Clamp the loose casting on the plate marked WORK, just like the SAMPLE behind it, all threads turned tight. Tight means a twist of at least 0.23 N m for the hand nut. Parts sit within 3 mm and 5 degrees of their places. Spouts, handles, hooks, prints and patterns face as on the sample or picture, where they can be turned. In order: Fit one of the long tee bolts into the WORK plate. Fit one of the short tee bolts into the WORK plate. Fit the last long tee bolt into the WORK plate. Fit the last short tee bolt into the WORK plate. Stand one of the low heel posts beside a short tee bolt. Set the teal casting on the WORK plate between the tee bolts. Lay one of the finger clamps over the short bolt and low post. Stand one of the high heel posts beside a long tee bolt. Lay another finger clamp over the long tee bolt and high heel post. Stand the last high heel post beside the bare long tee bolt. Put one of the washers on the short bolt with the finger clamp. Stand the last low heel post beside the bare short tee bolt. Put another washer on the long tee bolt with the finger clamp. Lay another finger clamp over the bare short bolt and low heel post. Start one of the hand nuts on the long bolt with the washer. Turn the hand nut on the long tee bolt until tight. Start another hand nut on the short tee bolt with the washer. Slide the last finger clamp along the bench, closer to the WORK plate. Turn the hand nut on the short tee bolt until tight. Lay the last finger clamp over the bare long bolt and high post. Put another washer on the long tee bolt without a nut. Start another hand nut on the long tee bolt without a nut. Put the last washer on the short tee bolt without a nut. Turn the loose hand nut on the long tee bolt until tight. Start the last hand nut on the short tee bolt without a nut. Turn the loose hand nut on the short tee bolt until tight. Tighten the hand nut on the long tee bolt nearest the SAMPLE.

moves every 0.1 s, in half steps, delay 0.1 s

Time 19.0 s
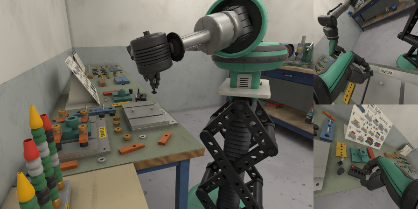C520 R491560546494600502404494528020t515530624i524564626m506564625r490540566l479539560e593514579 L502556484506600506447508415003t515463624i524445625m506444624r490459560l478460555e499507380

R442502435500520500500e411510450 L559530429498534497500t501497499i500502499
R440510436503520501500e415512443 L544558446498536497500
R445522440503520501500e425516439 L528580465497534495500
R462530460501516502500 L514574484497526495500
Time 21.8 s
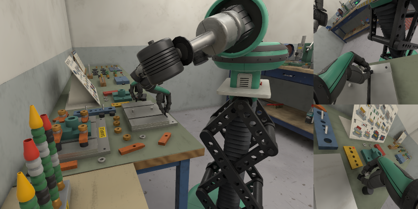C520 R473584527495600504415493552006t515536624i524556625m506558625r490541565l479539559e569527558 L512580466510599498423506436002t516462623i524446625m506445624r490459560l478460555e504512376

Rt500502501i500495500m500496501r500500501l500500501
Rt500499500i500498500m500499500
R501500502t500504499i499498499m500498499r500500499l500500499
Rr500500497l500500497
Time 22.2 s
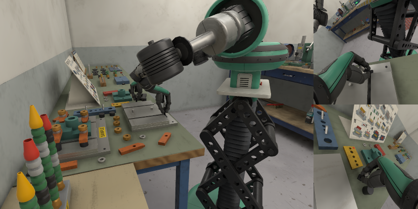C520 R473584527495600504415493552003t515536624i524553626m506556626r490541566l479539559e569527558 L511580466510599498423506436002t516462623i524446625m506445624r490459560l478460555e503512376

Rt500506499i499497499m500497499
Rr500500497l501500497
Rr500500497l501501498 L499500498
L496502498
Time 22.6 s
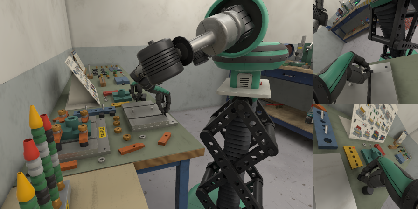C520 R473584527495600504415493552002t515538625i523553626m506555626r490540562l479539556e569527558 L511580466510599498423506436002t516462623i524446625m506445624r490459560l478460555e504512376

L493502497
L491500497
L484500494
L478500492
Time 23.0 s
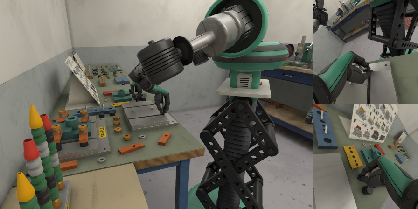C520 R473584527495600504415493552002t515538625i524553626m506555626r490540561l479540555e569527558 L510580465510599498423506436002t516462623i524446625m506445624r490459560l478460555e504512376

L470500491
L458500487
L450500485
L450500485
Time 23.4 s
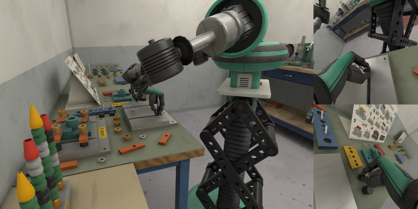C520 R473584527495600504415493552002t515538625i523553626m506555626r490540561l479540555e569527558 L501580462510599498423506436002t516462623i524446625m506445624r490459560l478460555e503511376

L450500485
L449500483
L449500483
L450500485
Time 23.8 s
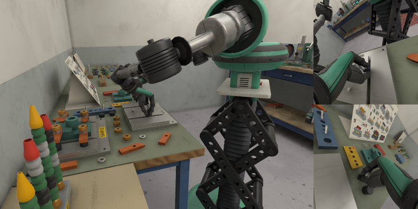C520 R473584527495600504415493552002t515538625i523553626m506555626r490540561l479540555e569527558 L491580459510599498423506436002t516462623i524446625m506445624r490459560l478460555e503512377

L455500486
L465500490
L476500492
L485500495
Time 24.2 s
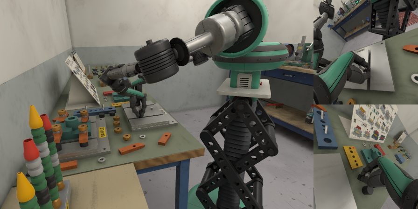C520 R473584527495600504415493552002t515538625i523553626m506555626r490540561l479540555e569527558 L482580457510599498423507436002t516462623i524446625m506445624r490459560l478460555e501512379

L489500498
hold
L497500499t500499500i500501500m500501500
Rt501505498i500498499m500497498r500501499l500500499 L500498500t500499500i500500501m500501500
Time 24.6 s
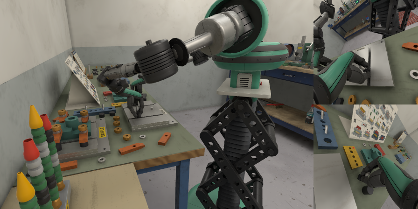C520 R473584527495600504415493552002t515538625i523553626m506555626r490540561l479540555e569527558 L480580456510599498423506436002t516462623i524446625m506445624r490459560l478460555e501512380

Lt500501500i500499500m500499500
Lt500502500i500498500m500498500
Lt500503500i500497499m500497500
Lt500503500i500497500m500497500
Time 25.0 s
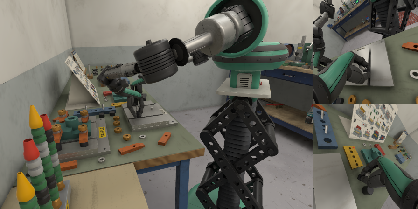C520 R473584527495600504415494552001t515538624i524553625m507555625r490541560l479540554e569527558 L480580456510599498423506436005t516464624i524444626m506443624r490459560l478460555e501512380

Lt500505500i500493500m500494500r500500502l500500502
Lr500501503l500501503
Lt500504501m500496501
R500496500 L500496500i499498500r500501503l501501502
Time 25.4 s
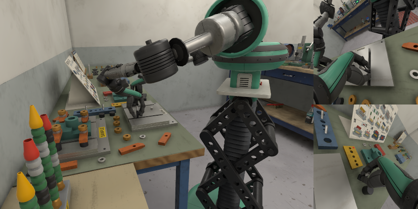C520 R473584527495600504415494552001t515538624i524553625m507555625r490541560l479540554e569527558 L480580456510599498423506436016t515469624i524437625m506437624r490460563l478460557e501512380

R500484500 L500484500e496488498
R500468500e495484510 L500468500r500500502l500500501
R503448501 L499446498l500500501
R503430498 L496432493499496498500
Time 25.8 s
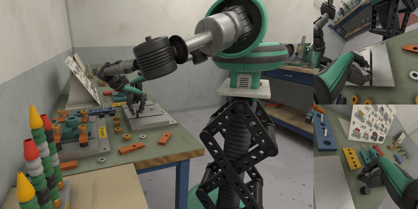C520 R473578527495600504415493552001t515538624i524553625m507555625r490541560l479540554e569524560 L480573456510600498423506436019t515471625i523436625m506436625r490460565l479461559e501509379

R509412487500490500500 L491438487499486498500
R518408476502480499500 L484454479500474500500
R533424455502474499500e507470522 L479468475502466499500
R548446434500472500500e508480516 L477478472502462499500
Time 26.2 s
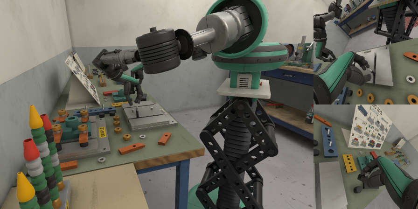C520 R477560522494600504409493541001t515538624i524553625m507555625r490541560l479540554e569518564 L476563452511599500435507424019t515471625i523436625m506436625r490460565l479461559e504504372

R557472423499472498500e508494509 L475486469501462502500
R560490416499470498500e508506505 L474490467501462502500
R562498415499470498500e503510498 L474492467502462499500
R562500415499472498500e498510494 L474496467502464499500
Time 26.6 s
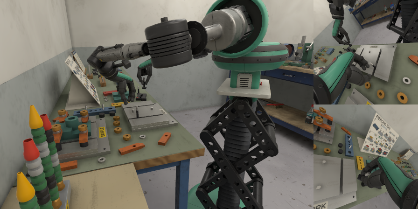C520 R490556504493600502402493521001t515538624i524553625m507555625r490541560l479540554e571518565 L471560445510599503460507409019t515471625i523436625m506436625r490460565l479461559e510500364

R561502413499472498500e493508490 L472498468501464502500
R559502414500470500500 L474500467501462502500
R560500416500470500500 L474500467501462502500
R562502415499472498500 L474498467501464502500
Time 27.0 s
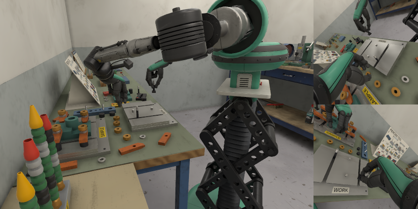C520 R503556486493600500400493499001t515538624i524553625m507555625r490541560l479540554e569521562 L465560438508599506487507401019t515471625i523436625m506436625r490460565l479461559e516496358

R561514418499472498500 L475498469501464502500
R555530424499472498500e488516477 L475500469500462500500
R541556442500470500500e499518487 L474500467500462500500
R526578462500472500500e514524496 L472500468501464502500
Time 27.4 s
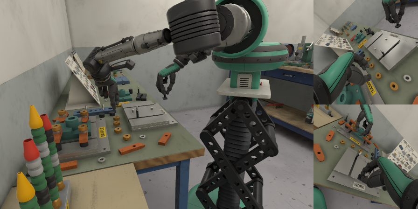C520 R515563469493600499403493477001t515538624i524553625m507555625r490541560l479540554e567524558 L459560431506599509515508401019t515471625i523436625m506436625r490460565l479461559e521493354

R512576482499478498500e519520504 L473500470501464502500
R505558497499484498500 L475498469499462503500
R499538503500490500500 L475500469499462503500
R499522503 L474500467501464502500
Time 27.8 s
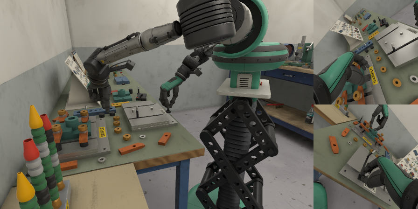C520 R517575467494600498406494465001t515538624i524553625m507555625r490541560l479540554e570527558 L454560425502600510539508408019t515471625i523436625m506436625r490460565l479461559e524490352

R498510501 L474500467501464502500
R500504500 L475498469498462501500
L475498469498462501500
L475500469501462502500
